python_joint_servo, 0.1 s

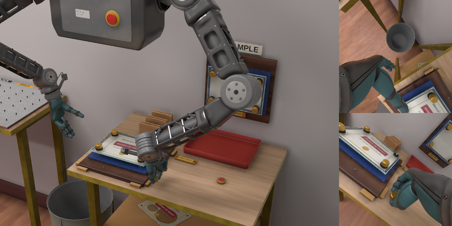R joints -24 45 -85 100 -66 -67 116, -24 -166 40, 0 0 -100, 100 9 0, 16, tips 15 30 124, 24 62 125, 6 61 125, -10 41 58. L joints -58 44 -7 115 50 -42 97, 89 241 94, 0 -87 -50, 0 -50 87, 96, tips 15 12 123, 24 -106 124, 6 -106 125, -10 -41 66. Torso joints 611. Base. Camera -1231 -764 1025, 80 36 -47, 42 -91 1
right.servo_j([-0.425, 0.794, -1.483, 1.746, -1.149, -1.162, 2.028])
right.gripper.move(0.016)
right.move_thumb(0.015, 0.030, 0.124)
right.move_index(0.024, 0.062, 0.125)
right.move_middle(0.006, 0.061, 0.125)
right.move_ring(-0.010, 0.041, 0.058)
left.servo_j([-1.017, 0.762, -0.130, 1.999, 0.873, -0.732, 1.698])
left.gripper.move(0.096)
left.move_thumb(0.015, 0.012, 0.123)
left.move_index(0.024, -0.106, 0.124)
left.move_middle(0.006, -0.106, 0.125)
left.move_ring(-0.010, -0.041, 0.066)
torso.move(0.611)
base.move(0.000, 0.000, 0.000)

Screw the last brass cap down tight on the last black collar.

right.servo_j([-0.355, 0.889, -1.530, 1.911, -1.109, -1.103, 1.838])
right.gripper.move(0.002)
right.move_thumb(0.017, 0.041, 0.121)
right.move_index(0.023, 0.057, 0.124)
right.move_middle(0.006, 0.057, 0.123)
right.move_ring(-0.010, 0.041, 0.057)
left.move_index(0.024, -0.106, 0.125)
left.move_ring(-0.010, -0.040, 0.065)
